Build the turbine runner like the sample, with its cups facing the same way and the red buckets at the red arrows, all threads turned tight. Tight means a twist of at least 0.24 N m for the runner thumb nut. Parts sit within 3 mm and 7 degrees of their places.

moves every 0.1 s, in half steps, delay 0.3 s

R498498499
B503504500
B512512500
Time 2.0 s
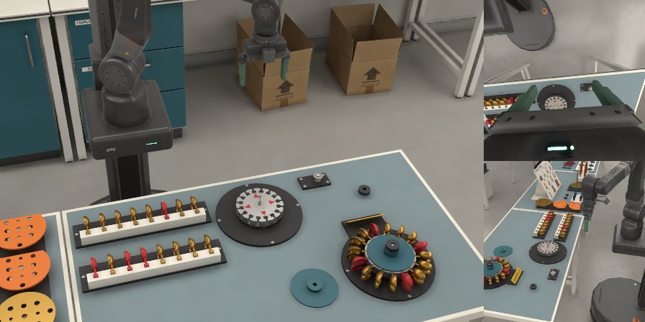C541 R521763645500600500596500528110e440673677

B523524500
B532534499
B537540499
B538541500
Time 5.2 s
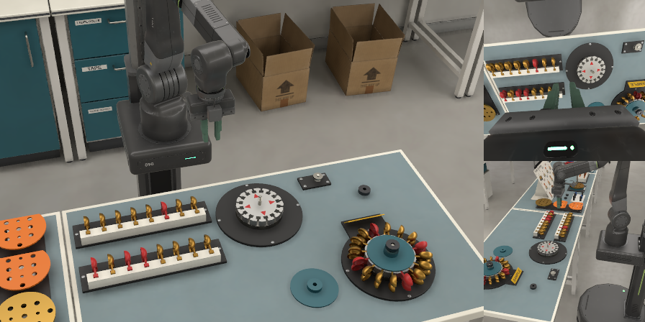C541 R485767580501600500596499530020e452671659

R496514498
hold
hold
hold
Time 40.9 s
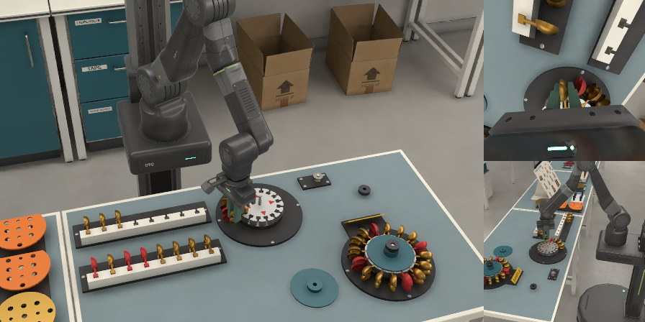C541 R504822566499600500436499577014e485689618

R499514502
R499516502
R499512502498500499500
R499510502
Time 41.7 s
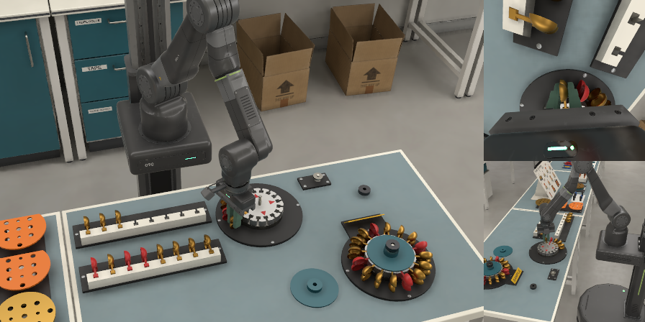C541 R504827566499600499436500577013e487691615

R499498502500500500510
R499498502500500500507
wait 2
R499496502
R499486502
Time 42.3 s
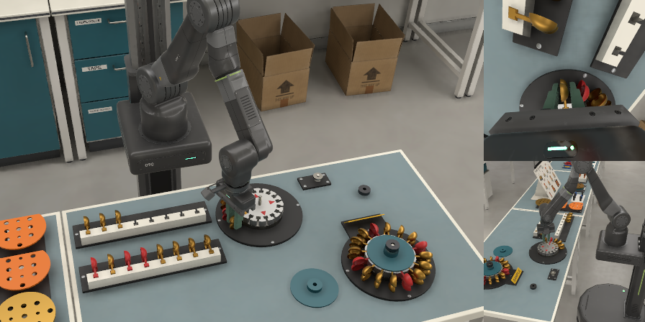C541 R504827566499600499436500577023e487691615

R497470501
R493446501500504500500
R484428501500510500500
R457440502500528500500
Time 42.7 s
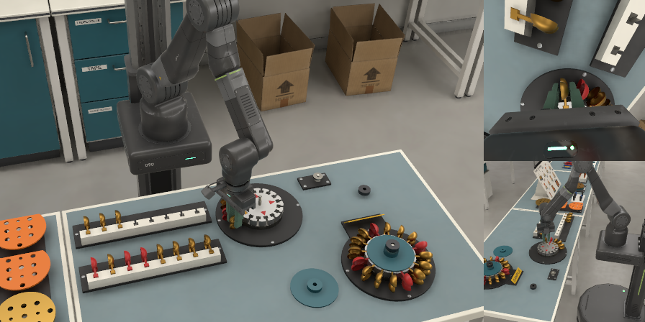C541 R504824566499600499436500577020e486690617

R427464501500550500500
R398486500501570498500
R382496502501584498500
R377500502500588500500
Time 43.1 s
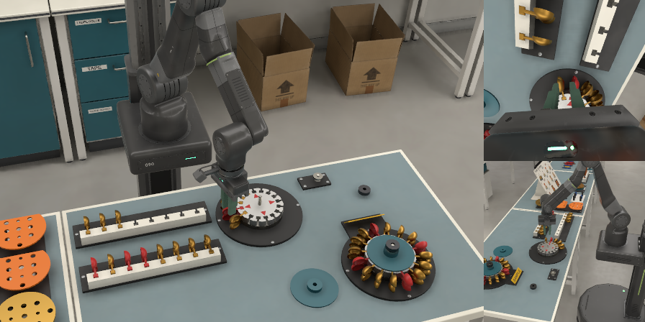C541 R495812566499600499453500589020e476683623

R378500500502588501500
R378498500500588500500
R377500502500590500500
R379500503499590502500
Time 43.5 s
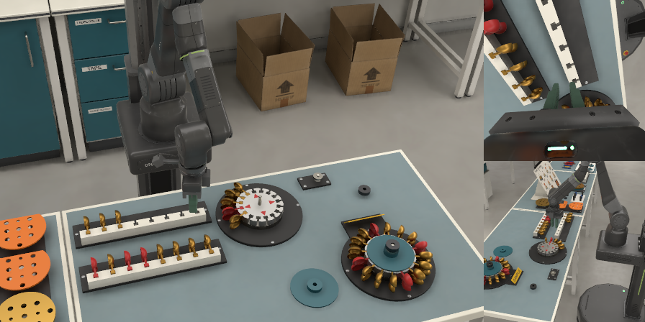C541 R470812566500600500515500599020e465681623

R380500501501588503500
R382500502499584502500
R389506501500578500500
R418522501500558500500
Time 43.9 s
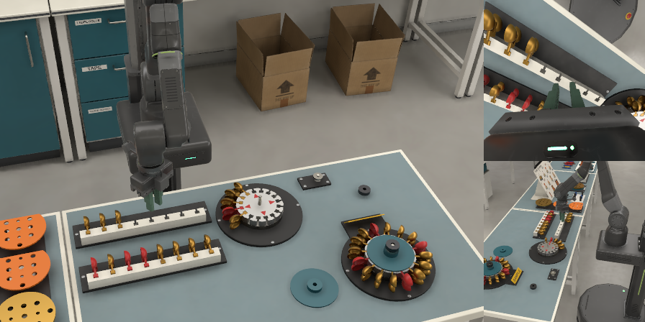C541 R444812566500600500572500569020e453680622

R452542499501536503500
R480558500
R495562502499504502500
R499546502
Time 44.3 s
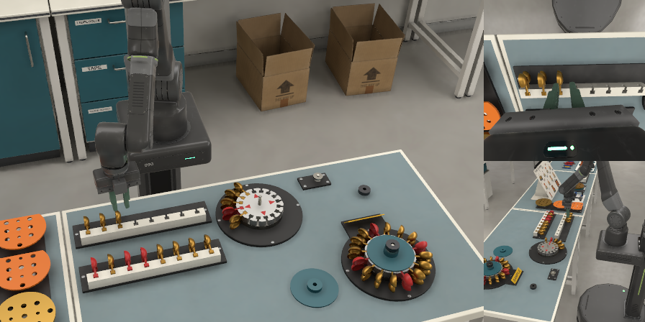C541 R426817566501600500595499531020e445682616

R501526503
hold
hold
hold
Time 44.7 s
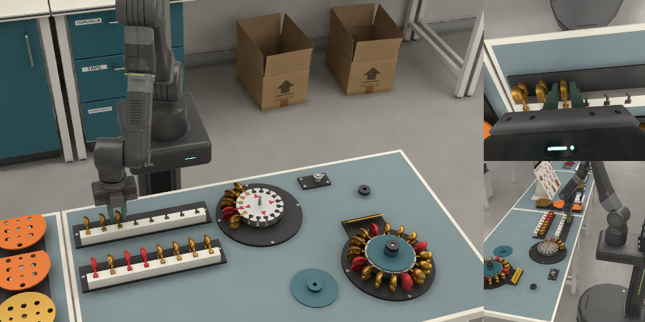C541 R425827566500600500596500529020e444687608

hold
R500500500500500500479
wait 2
R501498503
hold
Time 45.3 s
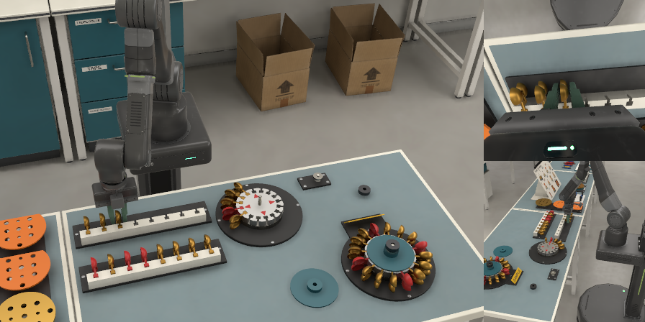C541 R425827566500600500596500530020e444688607

hold
hold
hold
R501484503
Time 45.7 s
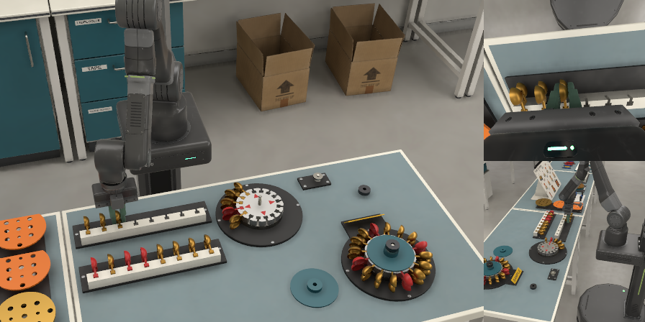C541 R425827566500600500596500530014e444688607

R501464503
R501436503
R504416502500498500500
R517424501500486500500
R538450500500468500500
R575476496500440500500
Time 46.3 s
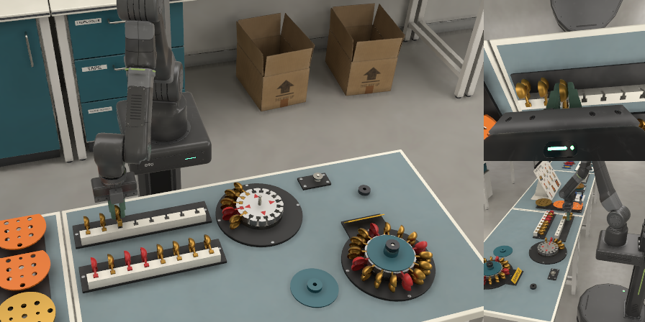C541 R426818566500600500595500530014e445682618

R605492492500416500500
R622498494500404500500
R627500494500400500500
R629500495500398500500
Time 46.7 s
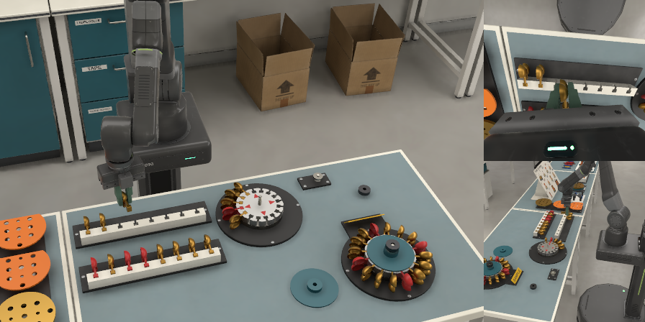C541 R437808565500600500581500559014e451679624

R629500495501398498500
R630500493501398498500
R628500492500398500500
R630500493500398500500
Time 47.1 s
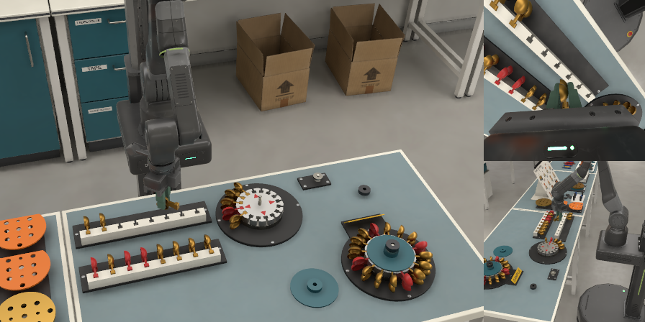C541 R464808564499600500520500598014e463680624

R627500494500398500500
R618510494500404500500
R603522493499416497500
R569542495499444497500
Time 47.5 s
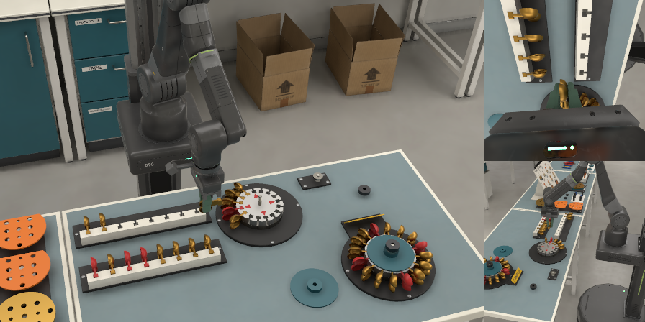C541 R491808562498600500448499585014e475683623

R532554498499472497500
R509548500
R499530502500498500500
hold
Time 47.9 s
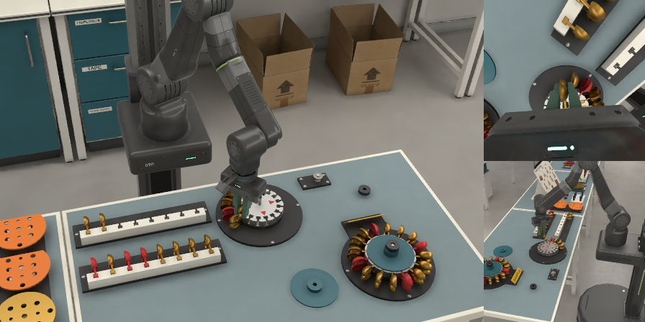C541 R510815561499600499412500548014e486689618

hold
R497498501
hold
hold
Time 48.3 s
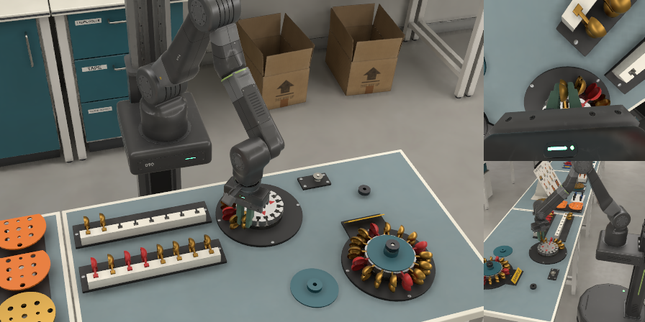C541 R511821561499600499411500546014e488691616

hold
R499502502
R499504502501502498500
R499506502
R497506501
R497510501
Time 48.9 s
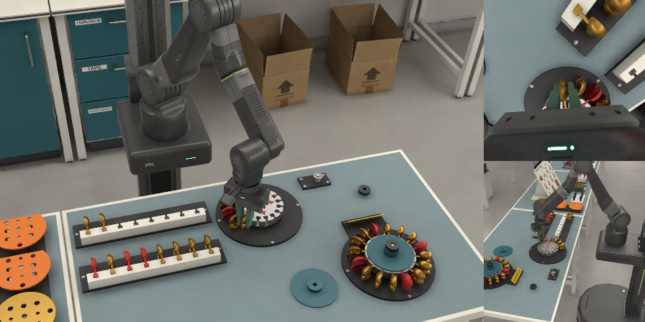C541 R511821561499600499412500547014e488691616

R499512502
R499514502
R499516502
R499514502
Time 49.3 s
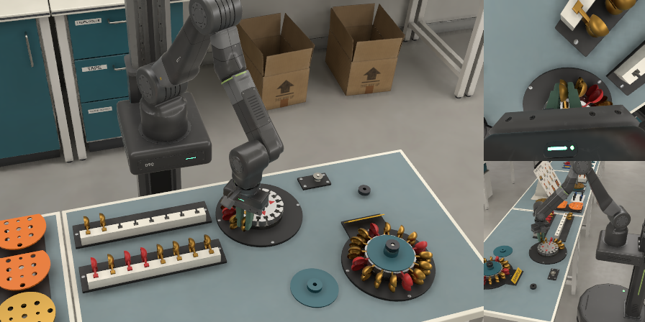C541 R510824561500600499412500547014e489693614

R499510502
hold
hold
hold
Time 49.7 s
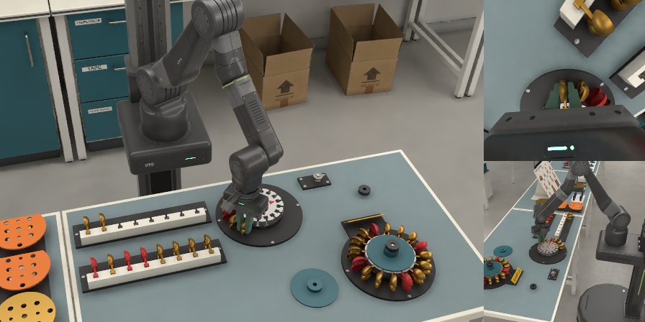C541 R510827561500600499412500547014e490694613

R499498502500500500510
R499498502500500500507
hold
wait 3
R497492501
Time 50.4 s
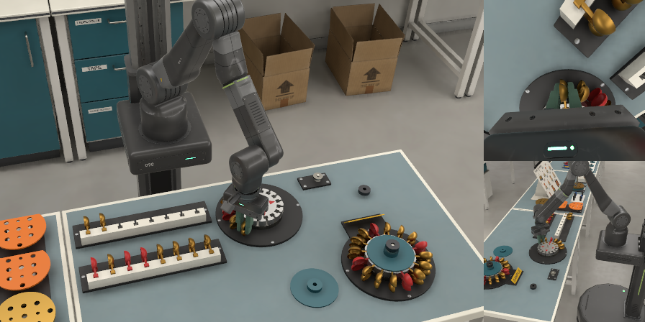C541 R510827561499600499412500547021e490694613

R497478501
R496456500500502500500
R493430501500504500500
R470430503500520500500
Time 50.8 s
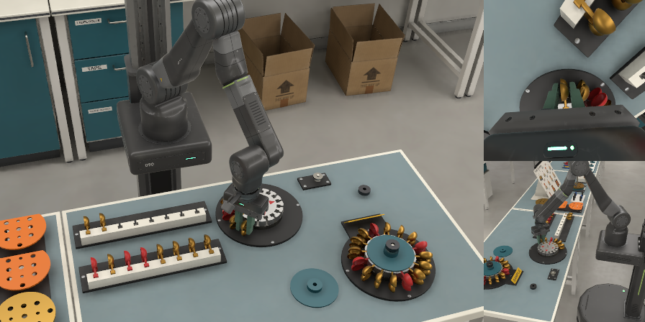C541 R510826561499600499412500547021e489693614

R435454502500542500500
R403480503500564500500
R386492503500580500500
R377496503500588500500
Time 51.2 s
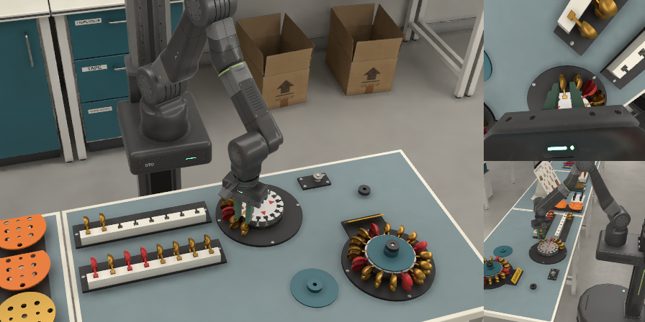C541 R506813561499600499417500556021e481686620

R374498504500590500500
R376500505500590500500
R376500505500590500500
R376500505500590500500
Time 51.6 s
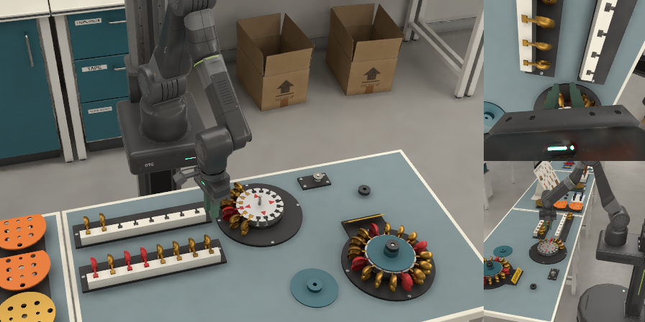C541 R482812561500600500463500593021e469683620

R374500504499590502500
R375498503501588503500
R377498503500588500500
R377500503500588500500
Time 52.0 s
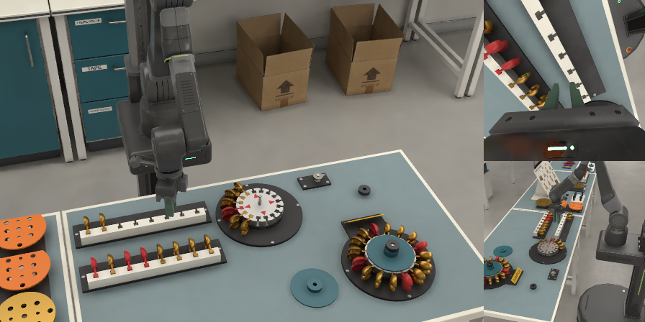C541 R455812562501600500529500596021e457681620

R379500503499586502500
R399512503501572503500
R430530502499548502500
R460548501499526502500
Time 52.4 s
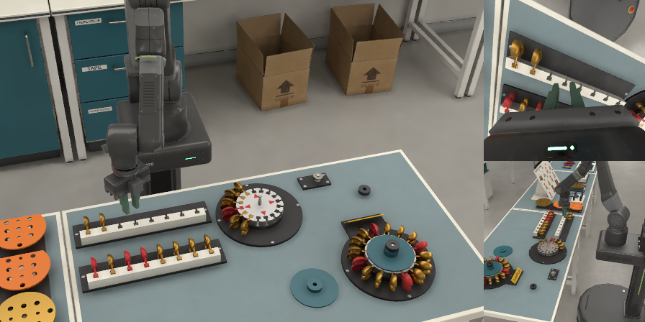C541 R429812563501600500581499558021e445681618

R484562501
R497558501500502500500
R504538502
R503516504
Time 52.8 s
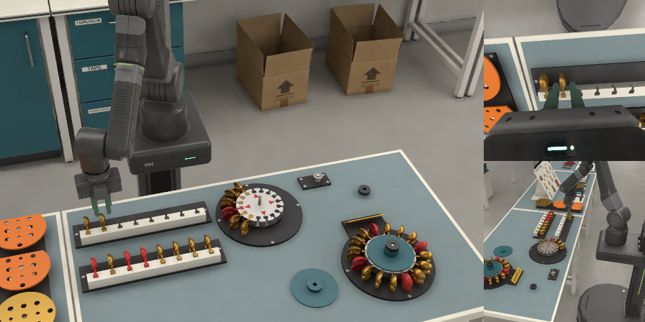C541 R415820563500600500595500530021e439686610

R501504503
hold
hold
hold
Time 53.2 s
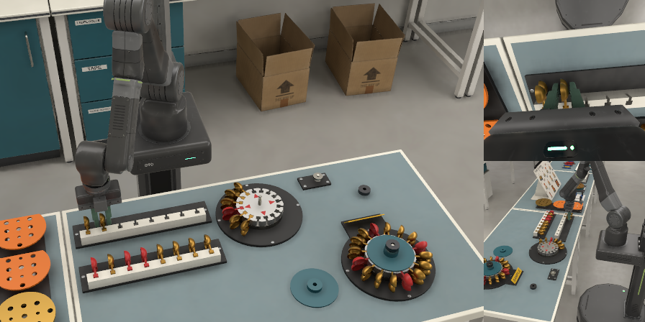C541 R415827563501600500596500530021e438689605

hold
hold
R504498502
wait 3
R501500503500500500479
hold
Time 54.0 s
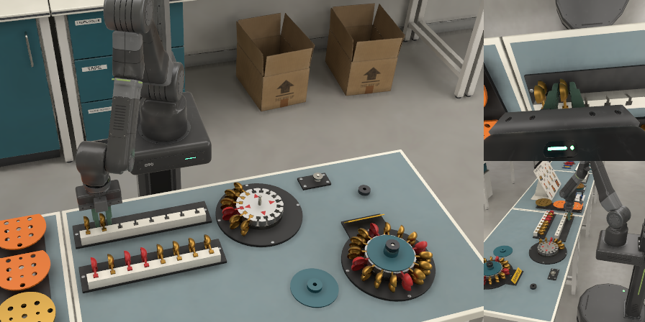C541 R416827563500600500595500530021e438689606

hold
hold
hold
hold
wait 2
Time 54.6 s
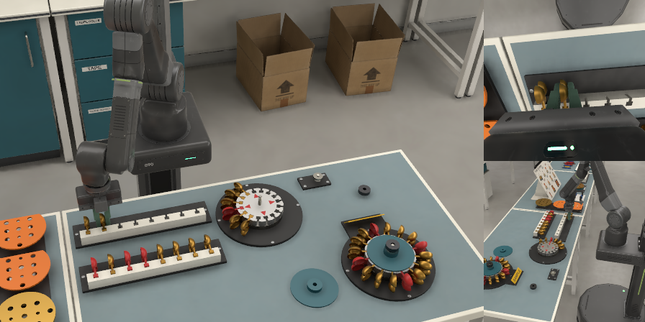C541 R416827563500600500595500530014e438689605

R501482503
R501462503
R501432503
R504414502500498500500
R521426501500484500500
R545452499500466500500
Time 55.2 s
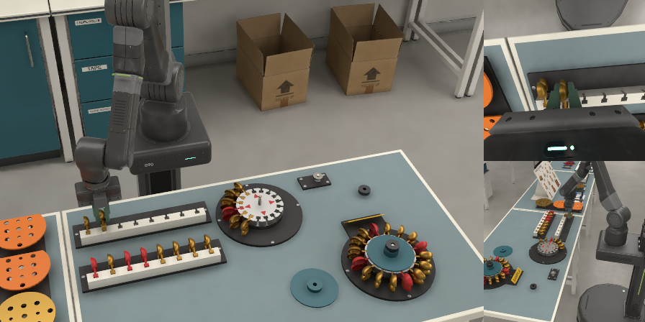C541 R416820563501600500595500530014e439685611

R581478497502440501500
R613492496500416500500
R631500495500402500500
R632500496500400500500
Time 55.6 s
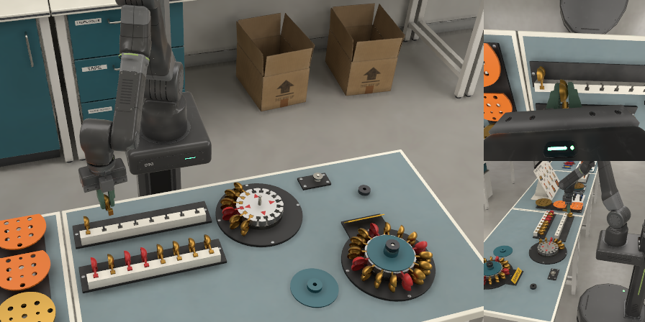C541 R425808563500600500585500553014e445680620

R632500496500400500500
R632498496501398498500
R632498496501398498500
R632500496499398497500
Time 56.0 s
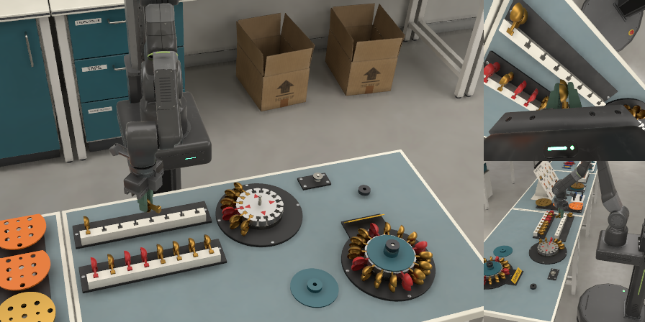C541 R453808561499600500528500596014e457680622

R633500495498398499500
R631498494498398499500
R631500494501400498500
R631502495501400498500
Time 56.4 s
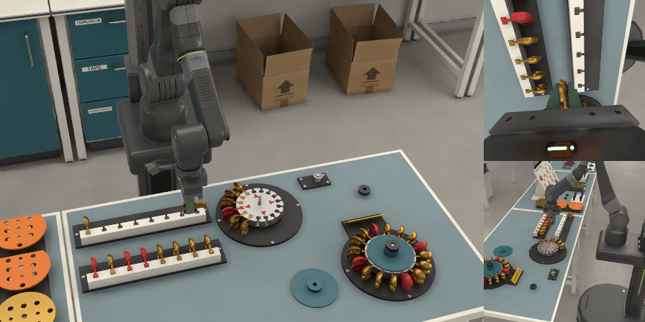C541 R481808560499600500455500589014e469682622

R624508495500404500500
R609518494498416499500
R572540497499444497500
R536556499499472497500
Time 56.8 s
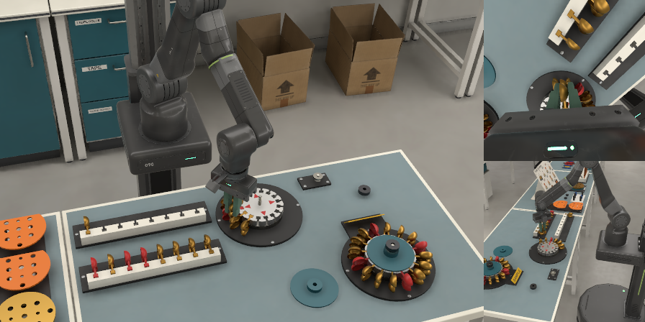C541 R505809559499600500410499544014e479685621

R511548501501490498500
R499530502
R497512501
R497502501
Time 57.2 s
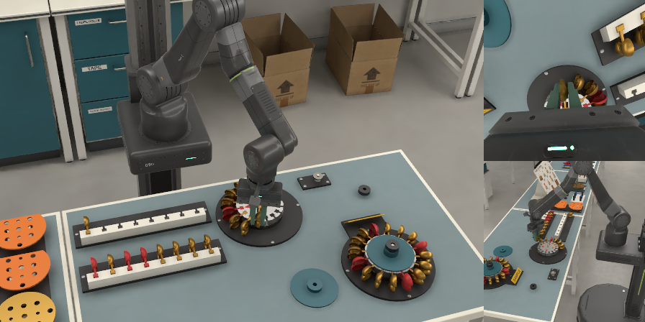C541 R519819558499600499400500509014e491693616

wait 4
R496498500
hold
hold
hold
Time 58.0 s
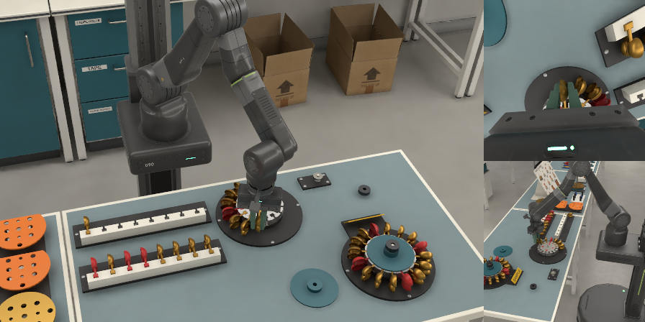C541 R519821558500600499400500509014e492694615

R497502501
R497504501500498500500
R499506502
R499508502
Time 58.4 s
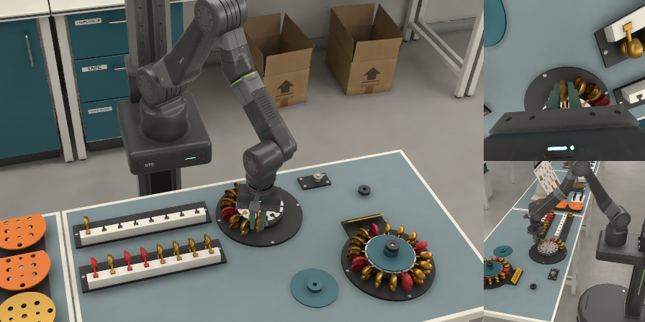C541 R519821558500600499400500509014e492694615

R499510502
R497512501
R497514501
R499514502
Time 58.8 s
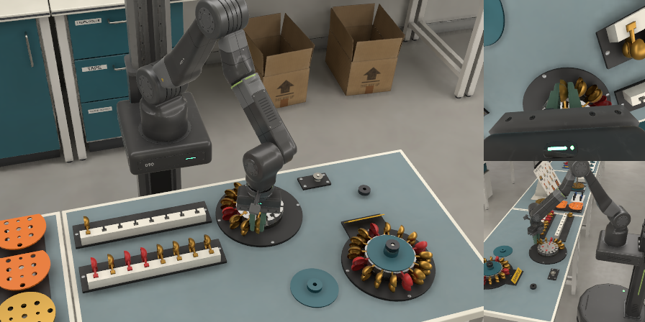C541 R519823558499600499400500508014e492695614

R499512502498500499500
R499510502
hold
R497500501
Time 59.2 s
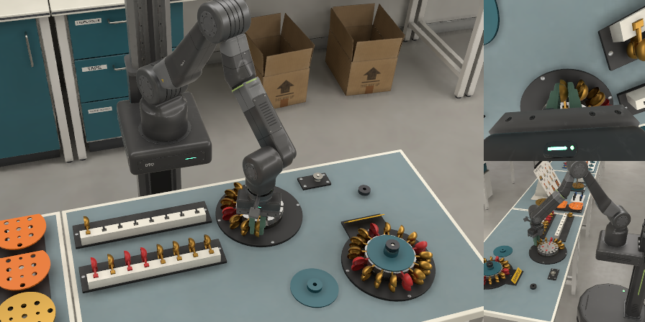C541 R519826558500600499400500508014e494697612

hold
hold
R499498502500500500510
R499498502500500500507
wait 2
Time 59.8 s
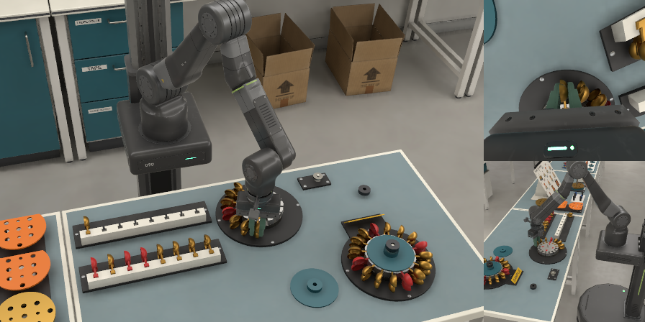C541 R519827558500600499400500508013e494697612

R497496501
R497484501
R497466501
R494440499500508500500
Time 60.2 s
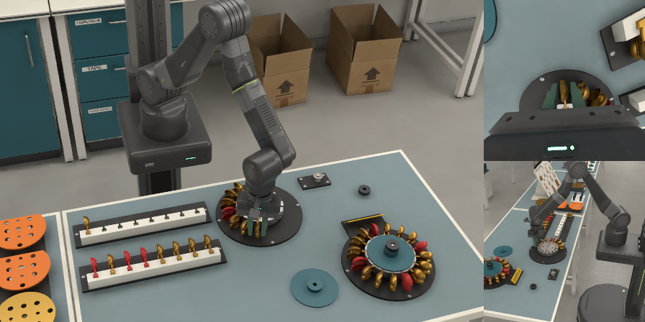C541 R519827558500600499400500508021e494697612

R486424498500520500500
R459440489500550500500
R429470477500582500500
R404490468501604498500
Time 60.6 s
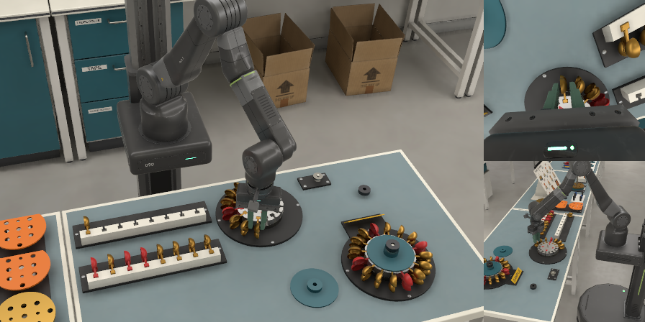C541 R518818558500600499401500512020e491693615

R395496466501612498500
R390498466500614500500
R390500466500614500500
R388500465500612500500
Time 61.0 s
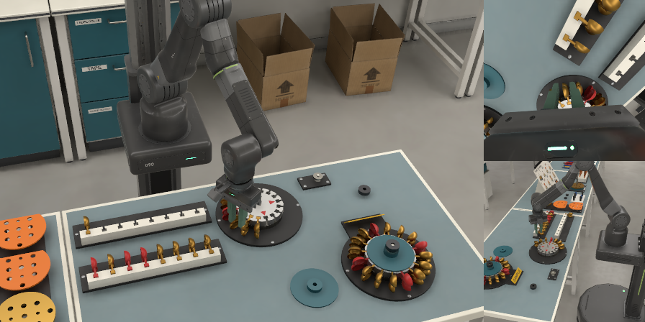C541 R500812551500600500434500576020e479688615

R389500463500612500500
R391498464500614500500
R393498465500614500500
R393500465500614500500
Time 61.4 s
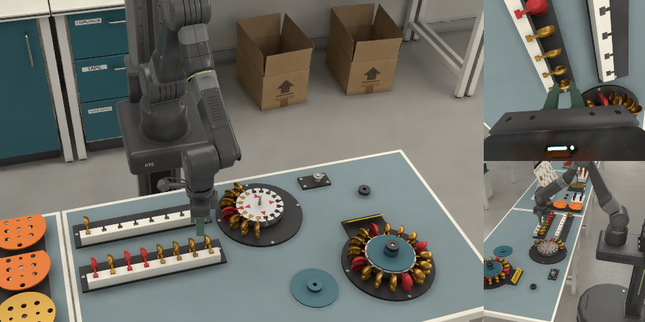C541 R476812543500600500512500599020e468689609

R398502467501610503500
R423516477501590503500
R452536484499564502500
R478556494498534499500
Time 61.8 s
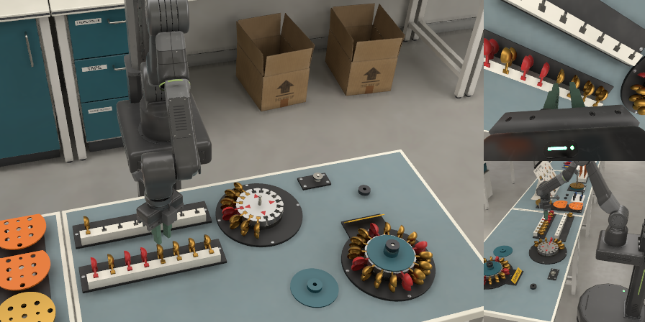C541 R453812536500600500582499557020e458691604

R494564499500512500500
R501550503
R501528503
R501510503
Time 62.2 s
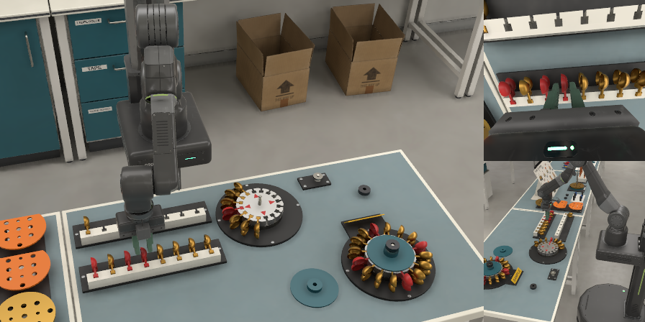C541 R446823533500600500596499529020e455696596

hold
hold
hold
hold
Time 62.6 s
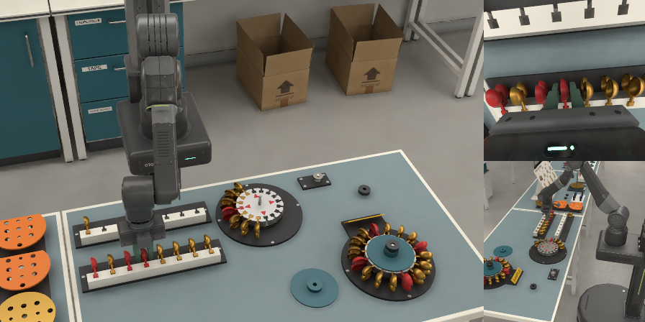C541 R447827533500600500595500530020e456698594

hold
R503498504
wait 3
R499500502498500499479
hold
hold
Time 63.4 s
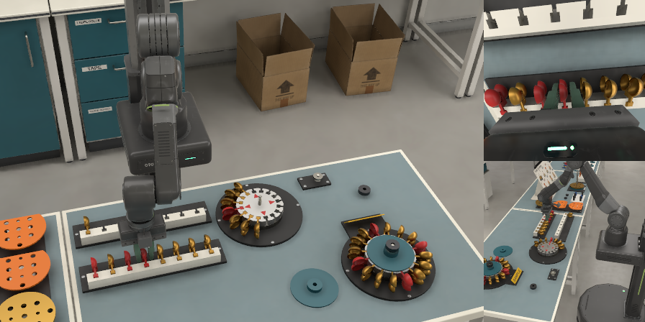C541 R447827534500600500595500530020e456698594

R502498501
hold
hold
hold
